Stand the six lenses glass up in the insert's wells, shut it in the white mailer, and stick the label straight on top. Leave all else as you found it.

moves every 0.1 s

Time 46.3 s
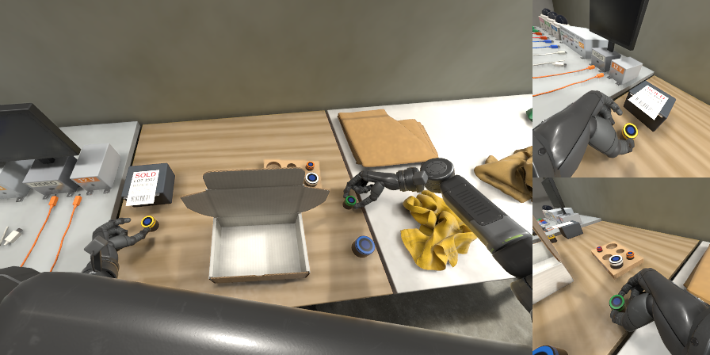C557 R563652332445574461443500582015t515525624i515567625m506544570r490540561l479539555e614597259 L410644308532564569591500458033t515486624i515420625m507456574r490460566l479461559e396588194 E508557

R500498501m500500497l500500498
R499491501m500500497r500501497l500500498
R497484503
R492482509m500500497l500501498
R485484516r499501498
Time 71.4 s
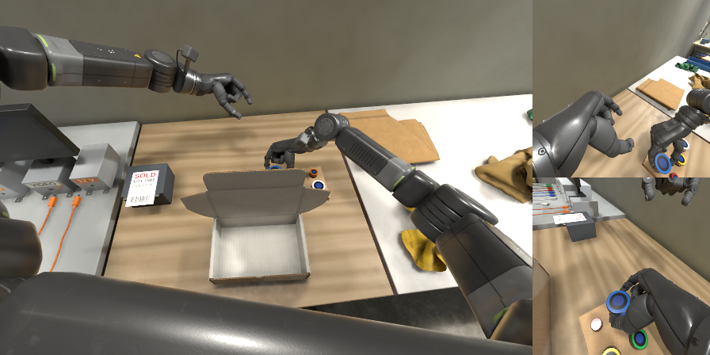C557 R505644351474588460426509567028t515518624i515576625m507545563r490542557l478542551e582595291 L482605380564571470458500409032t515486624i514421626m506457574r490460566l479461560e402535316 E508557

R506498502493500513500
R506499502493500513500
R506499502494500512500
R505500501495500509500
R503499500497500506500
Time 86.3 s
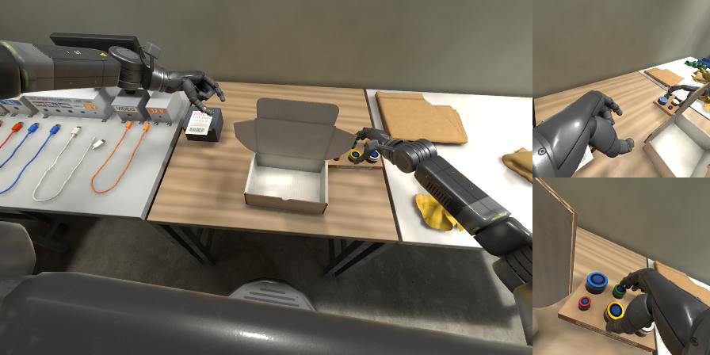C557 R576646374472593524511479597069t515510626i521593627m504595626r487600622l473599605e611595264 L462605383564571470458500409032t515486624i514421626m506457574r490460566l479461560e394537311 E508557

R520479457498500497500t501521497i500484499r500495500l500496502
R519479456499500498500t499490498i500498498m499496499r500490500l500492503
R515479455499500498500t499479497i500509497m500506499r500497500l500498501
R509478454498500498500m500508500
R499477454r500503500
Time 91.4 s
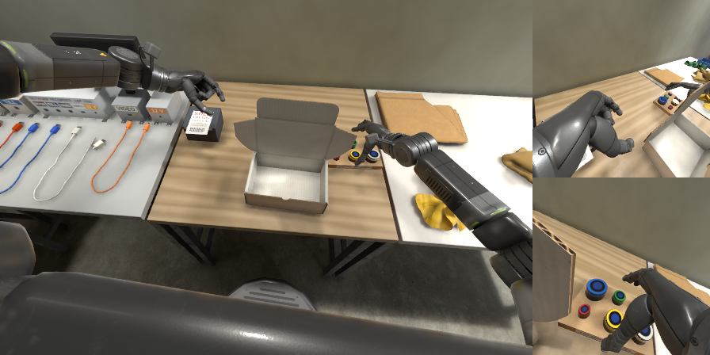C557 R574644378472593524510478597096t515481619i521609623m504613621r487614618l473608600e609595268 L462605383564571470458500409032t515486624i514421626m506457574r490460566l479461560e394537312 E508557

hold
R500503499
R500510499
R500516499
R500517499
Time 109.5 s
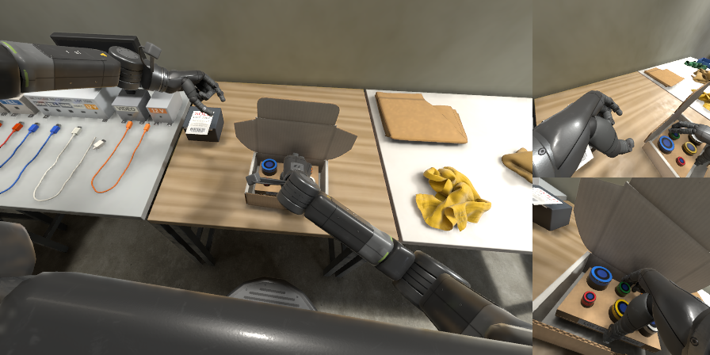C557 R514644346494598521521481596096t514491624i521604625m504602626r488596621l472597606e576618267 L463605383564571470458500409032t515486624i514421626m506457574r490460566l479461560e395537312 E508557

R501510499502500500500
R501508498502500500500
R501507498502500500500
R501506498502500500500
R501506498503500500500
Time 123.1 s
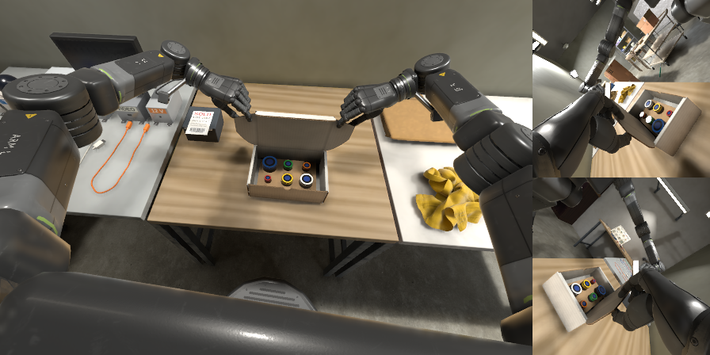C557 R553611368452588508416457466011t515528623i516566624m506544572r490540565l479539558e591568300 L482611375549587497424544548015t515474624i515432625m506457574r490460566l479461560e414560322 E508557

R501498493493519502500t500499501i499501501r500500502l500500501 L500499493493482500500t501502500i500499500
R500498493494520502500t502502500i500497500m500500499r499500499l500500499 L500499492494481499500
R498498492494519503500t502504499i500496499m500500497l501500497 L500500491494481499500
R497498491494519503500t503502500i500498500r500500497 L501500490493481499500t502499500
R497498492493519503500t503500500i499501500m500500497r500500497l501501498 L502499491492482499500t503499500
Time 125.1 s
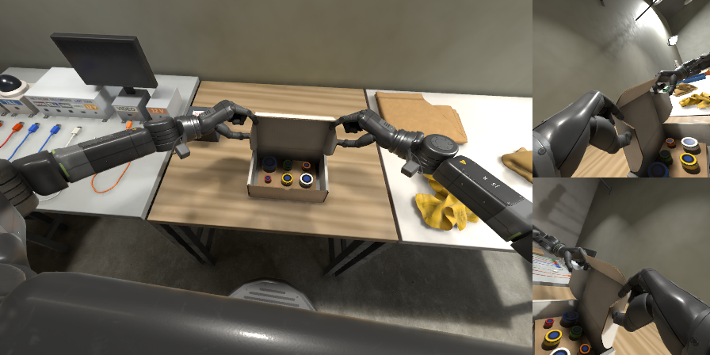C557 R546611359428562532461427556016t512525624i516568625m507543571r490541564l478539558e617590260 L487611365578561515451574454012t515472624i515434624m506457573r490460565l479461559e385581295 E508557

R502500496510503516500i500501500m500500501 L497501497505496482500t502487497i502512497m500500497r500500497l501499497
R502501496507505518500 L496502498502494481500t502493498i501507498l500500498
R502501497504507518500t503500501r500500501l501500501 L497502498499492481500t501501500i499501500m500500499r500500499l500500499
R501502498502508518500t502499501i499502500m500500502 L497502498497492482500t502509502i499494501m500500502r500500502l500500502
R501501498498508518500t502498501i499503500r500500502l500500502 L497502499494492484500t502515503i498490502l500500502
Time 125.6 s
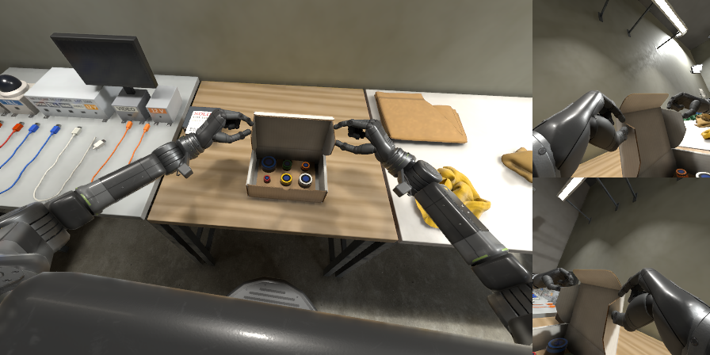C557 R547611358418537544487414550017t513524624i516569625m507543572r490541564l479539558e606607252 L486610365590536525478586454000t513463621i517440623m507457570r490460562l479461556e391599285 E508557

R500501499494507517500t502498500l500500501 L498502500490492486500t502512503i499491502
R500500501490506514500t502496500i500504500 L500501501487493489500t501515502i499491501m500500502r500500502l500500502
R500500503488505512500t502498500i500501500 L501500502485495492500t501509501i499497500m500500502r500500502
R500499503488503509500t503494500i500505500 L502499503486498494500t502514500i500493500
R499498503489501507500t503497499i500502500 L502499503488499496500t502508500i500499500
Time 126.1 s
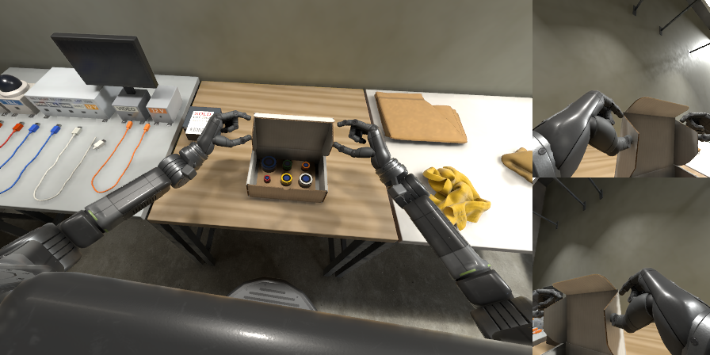C557 R548611359416523549516424563025t513519625i515573626m507543574r490541566l479539559e602612247 L485611366593523529502575434024t514481624i515427625m507457574r490460566l478461559e394605278 E508557

R499498504490500504500t503493499i500506500 L502498503489500498500t502512500i500494500
R499498504490499502500t503497500i500502500 L502499503490501500500t502507500i500497500
R499498504490498501500t503493500i500506500 L502498503490502501500t502510500i500493500
R499499504489497501500i500504500 L502499503489503502500
R497500504488494499500t503495500 L504500503489506504500t502505500i500497500
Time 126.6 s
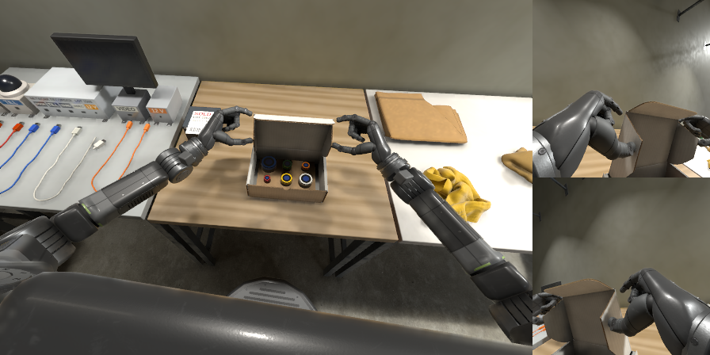C557 R547611361414528542518438576036t515511624i515581626m507543574r490541566l479539559e608606250 L486611368593528522500561421041t515494624i515419625m507457574r490460566l478461559e391601281 E508557

R496500503488492496500t503497500 L506501502489509506500t502501500
R495501502489491492500 L506500501491510510500t502499500
R495501501490491489500t502499500 L505500499493509512500t501497500
R496500499493493490500t501500500 L504500499495507511500t501496501
R497499499495495493500t500501501 L502500498497505508500t501496501
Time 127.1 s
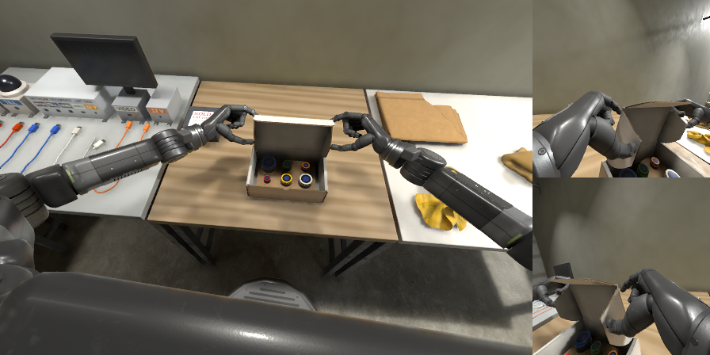C557 R545612362413544524500451587039t517509624i515582626m507543574r490541566l479539559e618588261 L488612367590544504481548414041t516493624i515418625m507457574r490460566l478461559e386583294 E508557

R498500498 Lt501496501
Rt500502501 Lt500496500
Rt500502500 L501499499t500496500
L501499500500500500500
Rt500501500 Lt500497500
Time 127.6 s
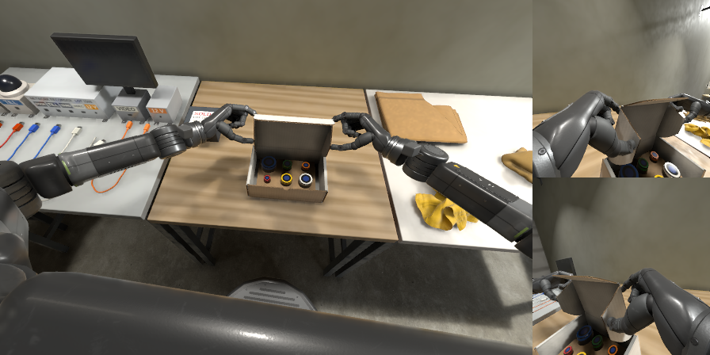C557 R545613361415548520495454589036t516511625i515582626m507543574r490541566l479539559e619585262 L489613367588548501476545414037t516489625i515418625m507457574r490460566l478461559e386580297 E508557

hold
hold
Rt499501500 Lt500498499
R499499499500499499500i500499500 L501499499500500501500t499499499i500501500
R498499500498498497500t500508499i501492499m500500499r500500499l500500499 L501499499498502503500t500493499i501508499m500500499r500500499l501500499
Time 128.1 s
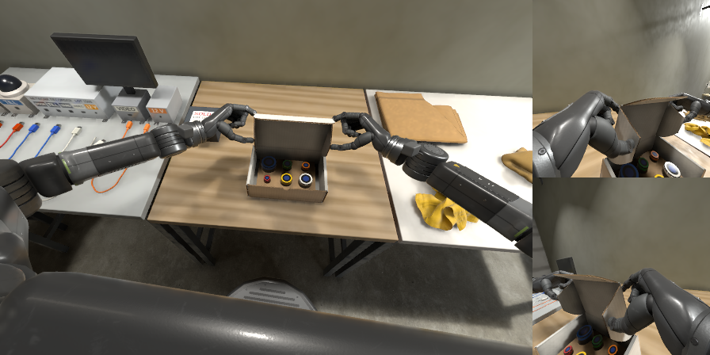C557 R545613361415549519494455589036t515512625i515582625m507543574r490541566l479539559e619585263 L489613367587549500475545414035t515487624i515419625m507457574r490460566l478461559e386580297 E508557

R497500499496496496500t501518498i502481498m500500497r500500497l500500497 L501500497497504505500t501484498i502517498m500500497r500500497l501500498
R495502496496494494500t503532492i504468492 L500503493499505506500t502473496i503527495l501500497
R495505490499492493500t503531491i503470491m500500497r500500497l501501497 L500507487502507506500t502476495i502523495m500500497r500500497
R495511481507491494500t502518495i501485495m500500497r500500497l501501498 L498512480508509504500t502487498i501511498m500500497r500500497l501500498
R497514476511490497500t502510498i501491498 L498513477510510501500t501494499i500506499l500500498
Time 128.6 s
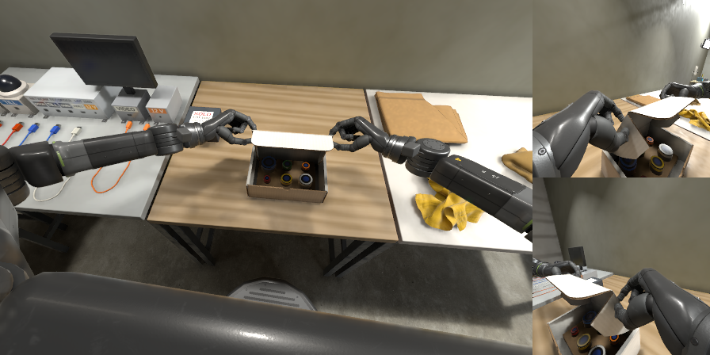C557 R543615357418557510480456588000t515538620i517556621m507543570r490541562l479540556e621579265 L488616362582557493462544419003t515466621i517440622m507456570r490460562l479460556e385573299 E508557

R499513479505488497500t501498502i500502502m499500500r499500500l501500500 L497512480504512502500t501504501i499497501m499500500r500499500l501500500
R501508485496488496500t500483504i498517504m500500502r500500502l501499503 L496506486496512505500t500515503i498485503m500501503r500500502l500500502
R500504489488493497500t501475504i498525504m500501504r500501504l500499504 L497503490488507506500t501521503i498479503m500500505l500500503
R499503488483499498500t501488503i498511503 L498503489483500506500t501510502i499492502r500500502l500500503
R499501487481502499500t500493501i499507501m500500504r500500502 L499501488482497505500t501507500i500494500m500499503r500500502l500500502
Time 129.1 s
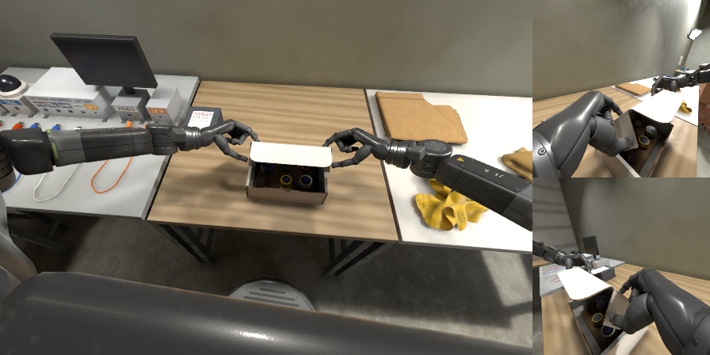C557 R543620349421560493466466588027t515519624i515577626m507544572r490541565l479539559e622576266 L487620354576560476449533421028t515483625i515422626m506457573r490460564l479461558e385565302 E508557

R500499488482504499500l500500501 L499499488483496505500t500501500i500501500r500500502
R499499491482503498500t500492500i500508499r500499501 L499499491482497505500t500506500i500494499r500500502
R499498494481502498500t500490500i500511499 L500498494482498505500t500508500i500491499
R499497496481502498500i500510499 L500497496482498505500i500492499
R499497496481503498500t500497500i500504500 L500497496482497506500t500503500i500496500
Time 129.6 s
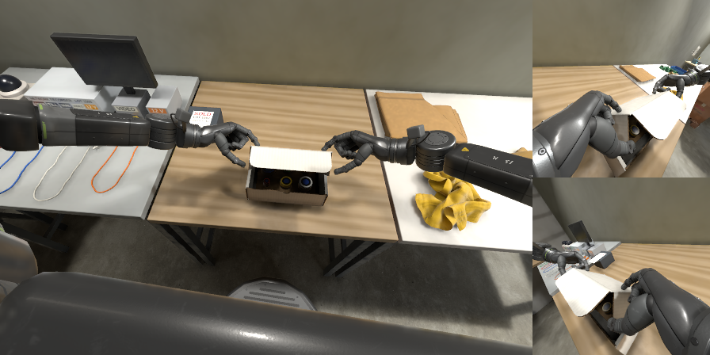C557 R543620344421557475471501596041t515510625i515589625m506543575r490540566l479539560e623564270 L486620350572556460452498412041t515490624i515412625m506456575r490460566l479460559e388553307 E508557

R499497495481503498500t500495500i500506500e496473515 L500497495482497506500t500505500i500495500
R499497494482504499500e496472513 L500497494482496505500
R498497493484506499500i500503500e496473511 L501498493484494504500
R495498493487509499500i500499500e496475509 L503500492487491503500i499500501
R493500493491514499500i500497500e499476503 L505501491492486502500i499502501
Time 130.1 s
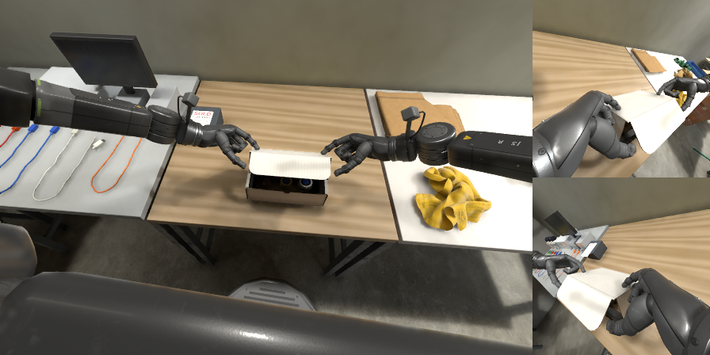C557 R541618341419550470483528594048t515506625i515594625m506543575r490540566l479539560e622550276 L487618347574549454464471411048t515495624i515407625m506456575r490460566l479460559e393541311 E508557

R492501493496517499500i500496500e500482500 L507501491497483502500i499503501
R491502493502517498500i500496500e502490497 L508503491503484502500i499504500
R491503495508515496500t501499500 L509504492508486502500t501494500i500506500m500500499
R491506496512512495500t504509501i500491501m500500499r500500499l500500499 L508506493513488503500t504491501i500506501m500500498r500500498l500500499
R495507497515509494500t501501500i500499500r499500500l500499500 L504506497516490503500t501491500i501507500m500500497
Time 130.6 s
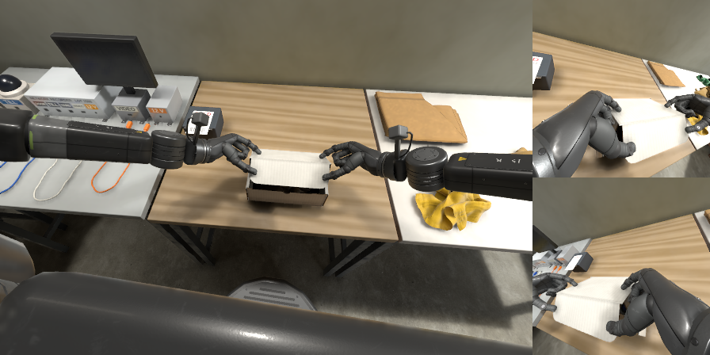C557 R537621340417555497509519598043t515507625i515586625m506543574r490540566l479539559e623548274 L491621345581555480489481402042t515491625i515412626m506456573r490460565l479460559e386553305 E508557

R498508499517507493500l501500500e508536482 L502507499518493503500t500492500i500507500r500500497l500500498
R500507500517505493500t500499500i500498500e506541480 L501507501519494504500m500500498r500499498
R501508501516505493500t500508500i501489500m500500499r500500499l500501499e503539482 L500508503519494505500t500492500i500505500
R501508503516506493500t500518499i501480499m500500497r501500497l500500497e500534486 L500509504518494505500t499491500i500505500m500500498r500499499l500500499
R500507505515507493500t502532495i503469494e497529491 L501508506516493504500
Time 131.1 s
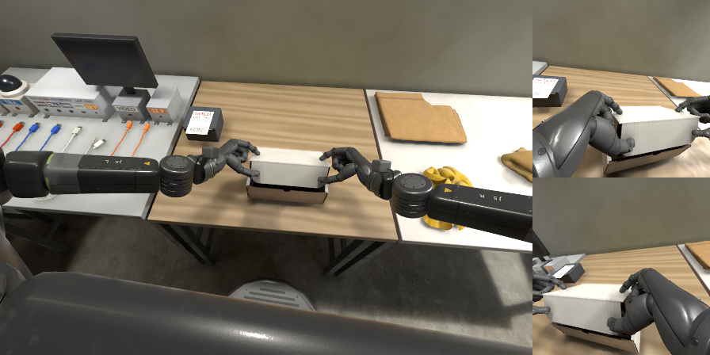C557 R537626342426563523520488597032t516513625i516576625m507543572r490540564l479539558e626566266 L491626347577563507499511401032t516485625i515420626m506456570r490459563l478460557e383570299 E508557

R500507505512507494500m500500497r500500497l501501497e496523495 L501507506514493503500t499493499i500506499m500500498r500500498l501500498
R500506504508505496500t501519496i501483496m500500497r500500497l501501498e496516498 L500506505510495503500t500493499i500506499m500500498l501499498
R500505502505503497500t500509498i499490498m500500497l501501498 L500503503506497502500t500503500i499500500m500501500r499500500l501500500
Rt500497501i498502501m500500497r500500497l500500498 Lt500510500i500492500m500500505r500500502l500500502
Rt500495501i498505501m500500497l500500498 L500500500501499500500
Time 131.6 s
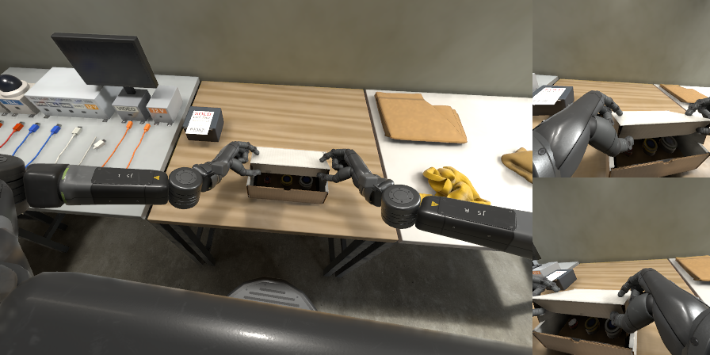C557 R538627344432564535525475594020t515521624i516568625m507544567r490540560l479540554e624573264 L491628349574564520505523403031t515485624i515420625m506457571r490459562l479460557e386576299 E508557

Ri498506501r500501498l500501498 Li500495500m500500504r500500502
Rt500499500m500501500r499501500l500500501 Lr500500502l500500502
R500499500500500500500m500500503r500501502
Rr500500503l500499503 Lr500500502
Rm500500503 Ll500500501
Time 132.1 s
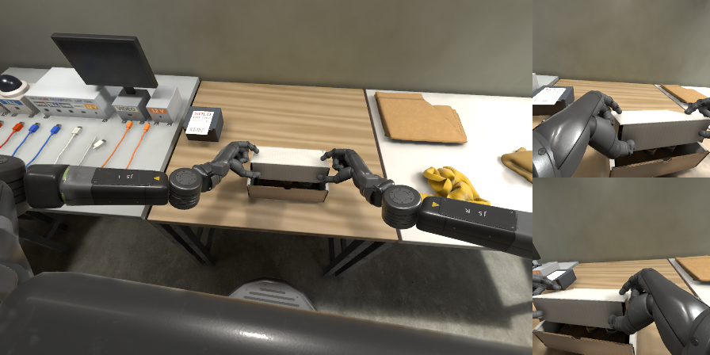C557 R538627344432564535525475594028t516515625i515574625m507544569r490541562l478540556e624573264 L491628349574564520506524403037t515489624i515417625m506457574r490459565l478460559e386577298 E508557

Rm500500502r500500502 Lr500501501
hold
Rm500500501l501500501 Ll501501500
R499502501t499502500i501500500m500500501 L500500500
R499504502499500501500r500500501
Rm500500501l500500501 L500500501
Rt499502500m500500501
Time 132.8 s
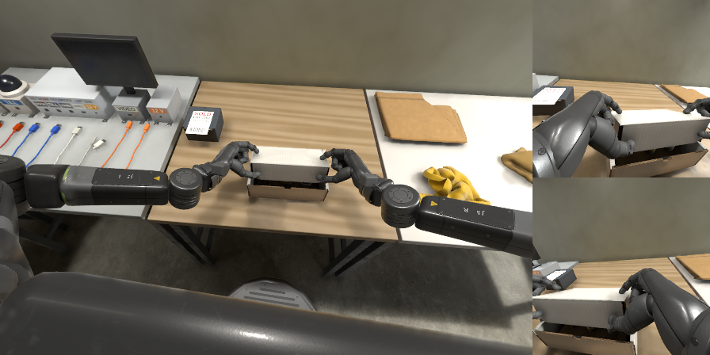C557 R538628345431564535525476594030t516514625i516575625m507544571r490541563l479540557e624574264 L491628349574564520506524403038t515489624i515417625m506457574r490460566l479461559e386577298 E508557

Ri499499500r500500501
Rm500500501
hold
Lt499499501
Rl500500501
L500500501
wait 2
R500501500
Lt499498499
hold
R500502501500500499500t500501500 L500501500501500500500t500498500i500504500
R501504501501500498500t500501500i500499500 L501503499503499501500t500499500i500500501
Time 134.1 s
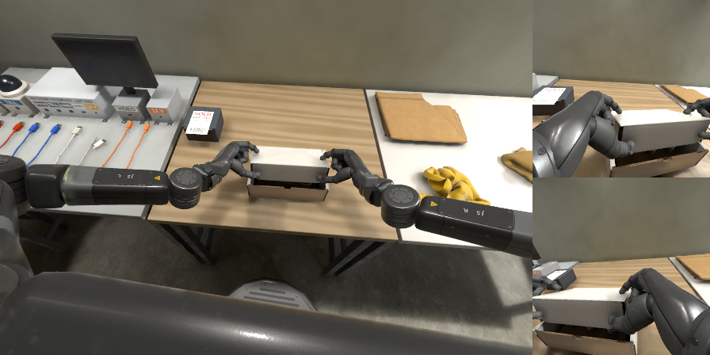C557 R538628345431564535525476594030t515514625i515575625m507544572r490541564l479540559e624574264 L491628349574564520506524403038t515490624i515418625m506457574r490460566l479461559e386577299 E508557

R501507500504500497500t500499500i500501500 L501506497506498503500i500499500
R500510497508501495500t500499500i500502500 L501509494509497504500t500498500i500498500
R499513494510501494500i500501500 L501511493511498504500t500501500i500497500
R499514493509501495500t499500500i500501500 L501512493510499503500
R499512493t499495500i500508500 L500511493504500501500t500502500i500498500
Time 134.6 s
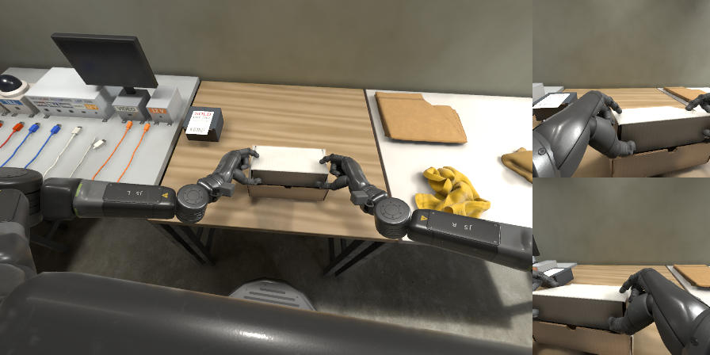C557 R538632343436564542523464590034t516511625i516577625m507544572r490541564l479540559e622580262 L491632347570564531507537407039t515491624i515416626m506457574r490460566l479461559e388584297 E508557

R500509494496499502500t499493500i499510500m500500501r500500501 L499507494495501499500
R500506495489498505500 L499505495488502497500t500504500i500497500
R501506494486497506500i499507499m500500501l500499501 L499505495486503496500t500503500e495488503
R500508494488497505500t500498499i499507499m500500501e503498496 L499507494488503496500t500504500i500497500e497492502
R500510495492498504500r500500501e501505493 L499509495491502497500t500502500i500498500
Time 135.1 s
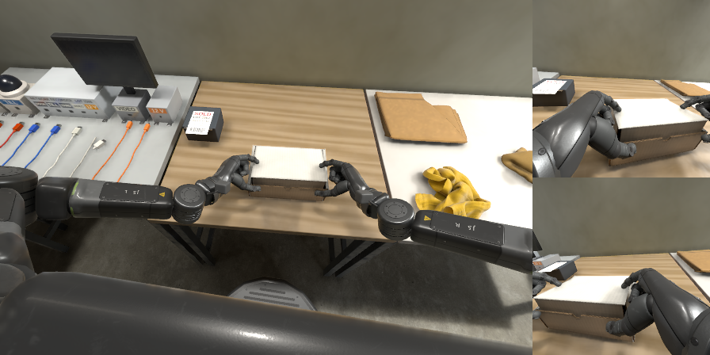C557 R538637340431565532522477595048t515504625i515592625m506544573r490541565l478539559e623579261 L491637344574565519505523403046t515495624i515411626m506457574r490460566l479461559e387581296 E508557

R500511495495499503500e499508493 L499511495494501498500
R500509496i499500500e499507495 L499509497
R500507498499500501500i499497501e499506496 L500507498
R500505499i499496501e499505498 L500505499499500500500
Ri499494501e499502499 L500502499i500502500
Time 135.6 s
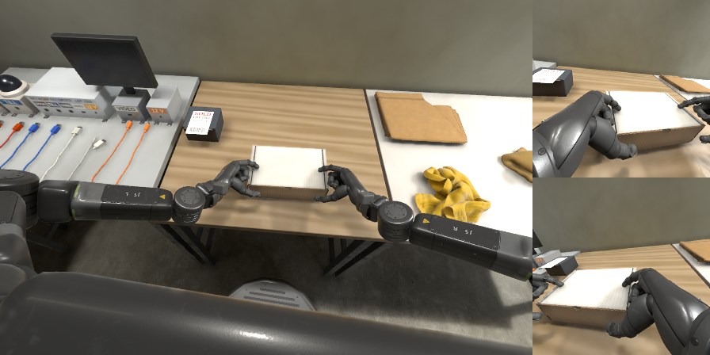C557 R538641338429564528522482596051t515504624i515595625m506544574r490541566l478539560e623583258 L491641342575564515505518402048t515496624i515408626m506457574r490460566l479461559e387583296 E508557

R499501499499500500500i499494501 Li500503500
Ri499494500
Ri499494500 L500500500i499503499
Ri499493500
R500500499t500504500i500495500 L500499500t500498500i499504500
R499494501t500510500i500491500 L498492500501500501500t500493500i500508501
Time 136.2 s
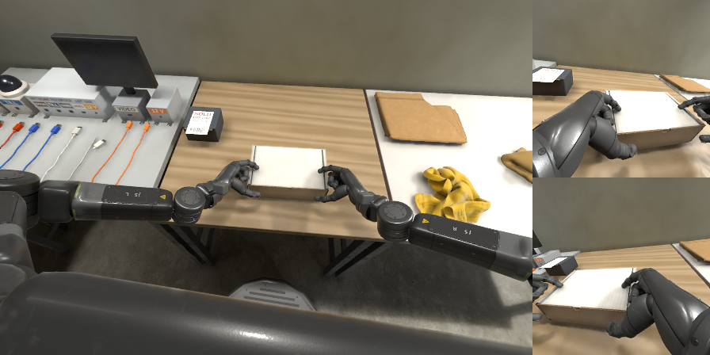C557 R538641338429564528522482596048t515504624i515592625m506544574r490541566l478539560e623583258 L491641342575564515505518402047t515496624i515410625m506457574r490460566l479461559e387583296 E508557

R499485504499499502500t500514500i500486500 L495483500502501502500t500489500i500513501
R498479517500498503500t500513500i500486500 L487475506507501504500t500489500i500513500
R497479530501496503500t500511500i500487500 L478473513511500506500t500490500i500512500
R496482543502495501500t500505500i500493500 L470477523514498508500t500491500i500512500
R496485550502494499500t501507499i501492499m500500499r500500499l501500499 L466483531515497509500t500491500i500505500e488484493
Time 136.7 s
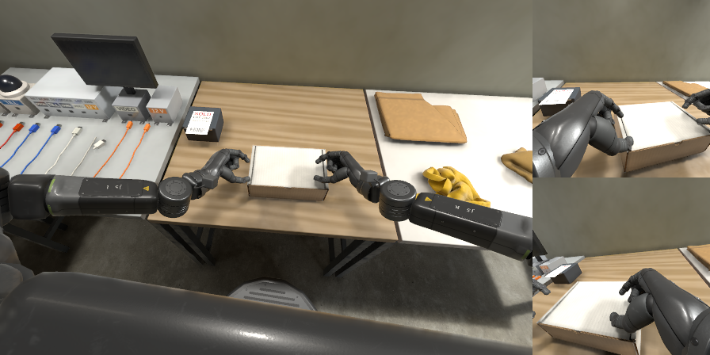C557 R536633349425562525518483597022t515521624i515572625m507544574r490541566l478539560e621579265 L482631348569568525503532405023t515481625i515429626m506457574r490460566l479461559e381576293 E508557

R497489549503492497500t500497500i500499500m500500501r500499500l501500500 L464491536515497510500t500491500i500506500e491487495
R499492545504492495500t500502501i500498501m500500501 L462496538515496511500t501493499i501510498e494493495
R500497532503493494500t500508499i500492499m499500500r499500500 L462501536515495510500t500500499i500502500e496499495
R501498520503495495500t502527493i503474492m500500497r500500497l500501498 L463504533515494510500t500498499i500503499e499503497
R501499509502497497500t500501500i500499500m499500500r500501500l500501500 L464507530515494511500t501484496i502514496m500500498r500499498l500499499e501505499
